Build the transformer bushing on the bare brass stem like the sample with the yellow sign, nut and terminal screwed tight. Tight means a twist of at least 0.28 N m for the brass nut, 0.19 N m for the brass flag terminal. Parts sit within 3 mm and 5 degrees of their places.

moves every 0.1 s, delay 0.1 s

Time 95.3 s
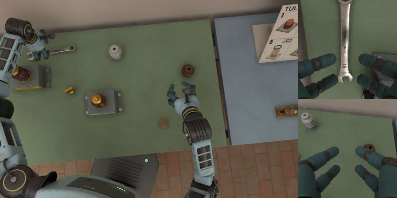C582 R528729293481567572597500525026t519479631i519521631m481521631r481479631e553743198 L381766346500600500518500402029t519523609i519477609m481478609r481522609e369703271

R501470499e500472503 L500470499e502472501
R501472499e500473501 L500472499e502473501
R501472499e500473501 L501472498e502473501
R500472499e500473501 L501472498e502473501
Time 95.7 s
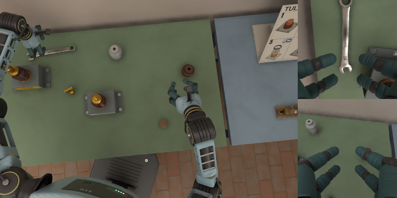C582 R528721294481567572597500525026t519479631i519521631m481521631r481479631e553736199 L381758347500600500518500402029t519523609i519477609m481478609r481522609e369696271

R500472498e500473501 L501472498e502473501
R500473498e500473501 L500473498e502474501
R500474498e500474500 L500473498e502474501
R501474499e500474500 L500473498e503475501
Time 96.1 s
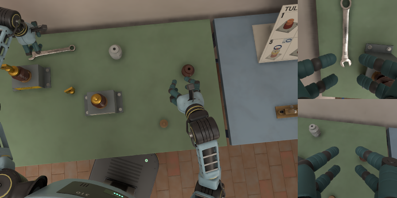C582 R528710293481567572597500525026t519479631i519521631m481521631r481479631e553725199 L381748346500600500518500402029t519523609i519477609m481478609r481522609e369685271

R501474499e500473500 L501473499e503474501
R501473499e500473501 L501472499e503473502
R501475499e499474500 L501475499e503474502
R500480498e498476497 L500479498e504476501
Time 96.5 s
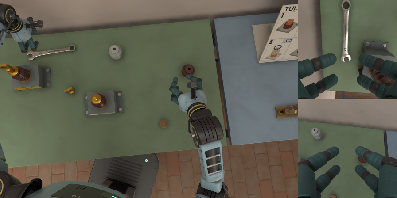C582 R528702294481567572597500525026t519479631i519521631m481521631r481479631e553716199 L381739347500600500518500402029t519523609i519477609m481478609r481522609e369676271

R500487498e498484497 L500487498e503484501
R500494498
hold
hold
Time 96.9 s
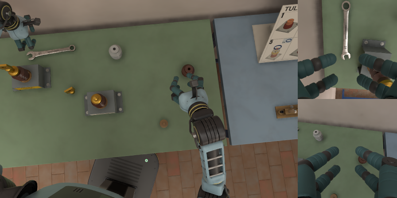C582 R528699293481567572597500525026t519479631i519521631m481521631r481479631e552712197 L381736346500600500518500402029t519523609i519477609m481478609r481522609e369672271

hold
Lt500503504i500497504m500497504r500503504
Lt500513515i500486515m500486515r500514515
Lt500527521i500470522m500470522r500530522
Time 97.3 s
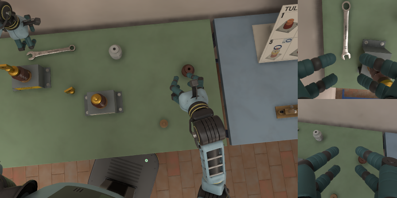C582 R528699294481567572597500525026t519479631i519521631m481521631r481479631e552712198 L381736347500600500518500402038t519528615i519473614m481474614r481527614e369672271

Lt500535517i500467518m500467518r500533518
Lt500528507i500473509m500473509r500527509
Li500482501m500482501r500518501
Lt500506499
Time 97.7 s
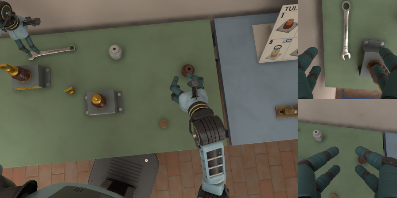C582 R528699294481567572597500525026t519479631i519521631m481521631r481479631e552712198 L381736347500600500518500402109t518564631i519438632m481439632r481561632e369672271

hold
L501499498t500499500i500502500m500501500r500499500
L504500493t500488500i500512500m500512500r500488500
L509503485t500488500i500512500
L516506473500498500500t500489500i500511500m500511500r500489500
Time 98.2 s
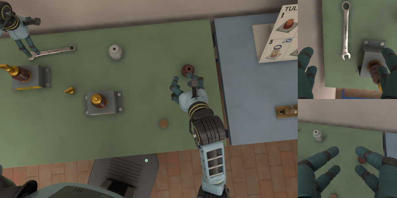C582 R528699294481567572597500525026t519479631i519521631m481521631r481479631e552712198 L381736346500600500519500402100t518558632i519442631m481442632r481559632e368672270

L522510462500495500500t500489500i500511500m500511500r500489500
L527513453500492500500t500489500i500511500m500511500r500489500
L531516447500490499500t500489500i500511500m500511500r500489500
L533519444499488499500t500489500i500511500m500511500r500490500
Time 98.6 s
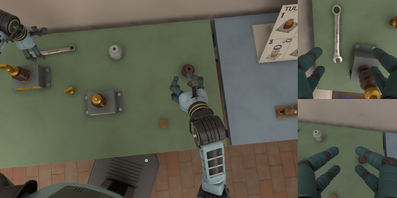C582 R528699294481567572597500526026t519479631i519521631m481521631r481479631e552712198 L387739336499600500523501403077t518546631i519453631m481453631r481547632e361673264

L534521443499486499500t500489500i500511500m500511500r500489500
L533523443499486499500t500488500i500511500m500511500r500489500
L533525444499486499500t500488500i500512500m500512500r500489500
L530527448499488499500t500488500i500512500m500512500r500488500
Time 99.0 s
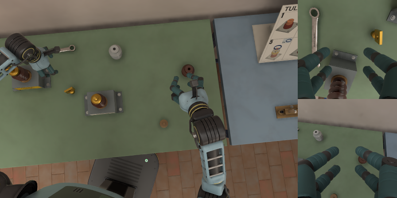C582 R528699294481567572597500526026t519479631i519521631m481521631r481479631e552712198 L398746318500600501537501407050t518532631i519465631m481466632r481535632e354673258

L528530453499490499500t500494500i500511500m500511500r500488500
L521529463t500496499i500506499m500506499r500494499
L514527476t500497499i500503499m500503499r500497499
L507519487500499500500t500493498i500508497m500508497r500492497
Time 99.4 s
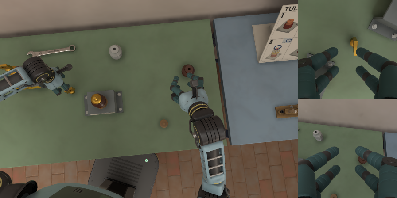C582 R528699293481567572597500525026t519479631i519521631m481521631r481479631e552712198 L408757302500600500548500412027t519521631i519478631m481478631r481522631e353676255

L503510494t500499500i500502500m500502500r500498500
L501503497t500496499i500508498m500508498r500492498
Lt500503501i500498501m500498501r500502501
Lr500502501
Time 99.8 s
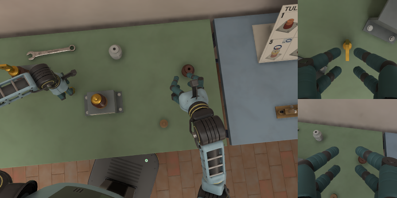C582 R528699294481567572597500525026t519479631i519521631m481521631r481479631e552712198 L409761300500600500548500412017t519517630i519484630m481484630r481517630e354678255

hold
L500502499
L500509499500499500500
L501517499
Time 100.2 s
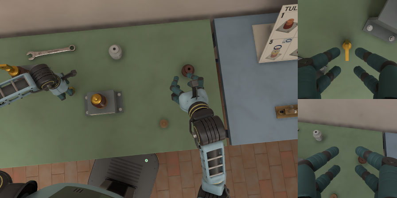C582 R528699293481567572597500525026t519479631i519521631m481521631r481479631e552712198 L409761300500600500548500412023t519520631i519481631m481481631r481519631e354678255

L500525499
L501528499500499500500
L500525499
L500519499
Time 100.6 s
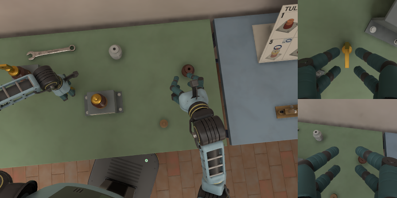C582 R528699294481567572597500525026t519479631i519521631m481521631r481479631e552712198 L409769300500600499550499413023t519520631i519480631m481480631r481520631e356682256

L500510499
hold
hold
hold
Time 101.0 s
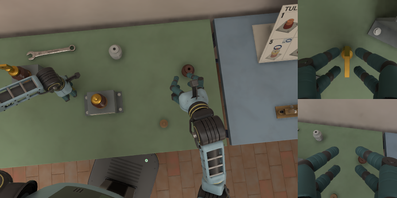C582 R528699293481567572597500525026t519479631i519521631m481521631r481479631e552712198 L409773300500600500550500413023t519520631i519480631m481480631r481520631e357683256

L500500499t500495500i500504500m500504500r500495500
L501500500501499500500
Lt500495500i500504500m500504500r500495500
L501499499t500495500i500504500m500504500r500495500
Lt500495500i500504500m500504500r500495500
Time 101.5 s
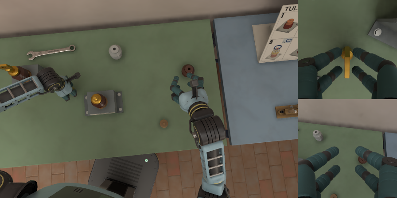C582 R528699294481567572597500525026t519479631i519521631m481521631r481479631e552712198 L409773300500600500550500414014t518515631i519484631m481484631r481515631e357683256

Lt500495500i500504500m500504500r500495500
Lt500495500i500504500m500504500r500495500
Lt500495500i500504500m500504500r500495500
Lt500499500i500501500m500501500r500498500
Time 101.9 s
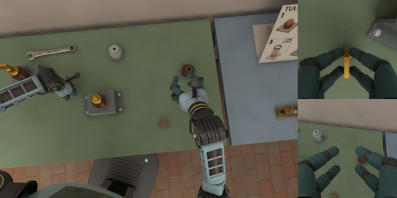C582 R528699293481567572597500525026t519479631i519521631m481521631r481479631e552712198 L410773300500600500551500414005t518509631i519488631m481488631r481510631e357683256

L500499499t500487493i500520490m500519490r500480489
L500498499t500476484i500536475m500536475r500465474
Lt500469477i500544462m500544462r500457461
L500495499t500471478m500543463
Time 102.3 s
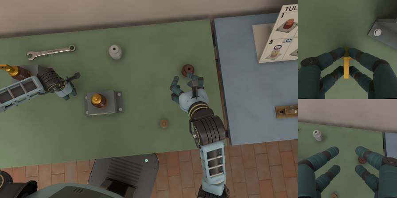C582 R528699294481567572597500525026t519479631i519521631m481521631r481479631e552712198 L409773300500600500551500414001t518507630i519489631m481490630r481507631e357683256

L500494499t500472480r500459463
L500492499
L501490499
L501485499
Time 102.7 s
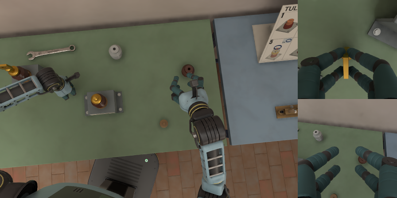C582 R528699294481567572597500525026t519479631i519521631m481521631r481479631e552712198 L409771300500600500551500414001t518506630i519489630m481490630r481507630e356682255

L502477499500501500500
L504466497500503500500
L508456496500506500500
L513447493500509500500
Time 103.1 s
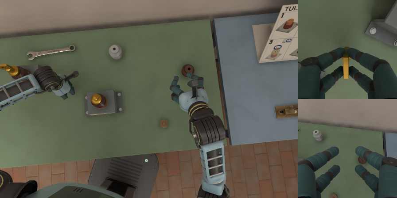C582 R528699294481567572597500525026t519479631i519521631m481521631r481479631e552712198 L410765300500600501550500413001t518506630i519489630m481490630r481507630e355680255

L518442492500512500500
L523440490500514500500
L528442488499515500500
L532444486499516500500
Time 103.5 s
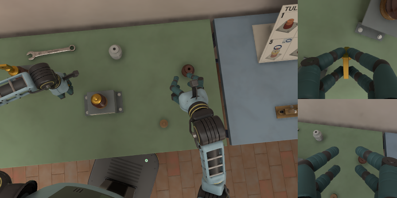C582 R528699294481567572597500525026t519479631i519521631m481521631r481479631e552712198 L416745297501600501537501407001t518506630i519489630m481490630r481507630e353674256

L536447485499516501500
L542452483500516500500
L546458481500514500500
L549469480500511500500
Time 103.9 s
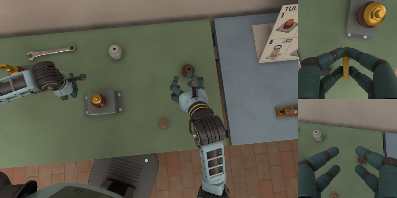C582 R528699294481567572597500525026t519479631i519521631m481521631r481479631e552712198 L428728293500600501520501402001t519506630i519489630m481490630r481507630e359674262

L548481480499509500500
L540493483
L530500487
L518502491
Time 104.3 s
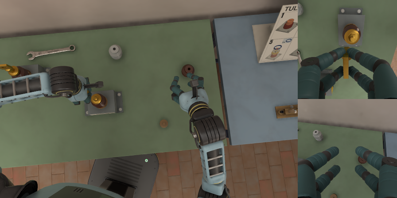C582 R528699294481567572597500525026t519479631i519521631m481521631r481479631e552712198 L443722287500600500510500401001t519506630i519489630m481490630r481507630e370677270

hold
hold
hold
hold
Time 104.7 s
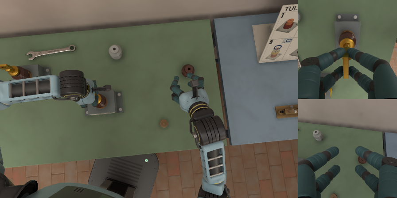C582 R528699293481567572597500525026t519479631i519521631m481521631r481479631e552712198 L446723286500600500510500400001t518506630i519489630m481490630r481507630e372678270

Lt500473481i500543461
hold
hold
L499500499
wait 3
